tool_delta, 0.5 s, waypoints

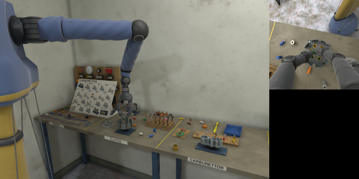R -90 510 1366, -3 95 -32, -93 9 35, 60, tips 0 -14 177, 15 11 178, -15 126 155. Base. Camera 632, -1 22 97, 100 4 0

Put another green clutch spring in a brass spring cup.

R499501505501500500485t500509496i500487495m500500500 B500500500
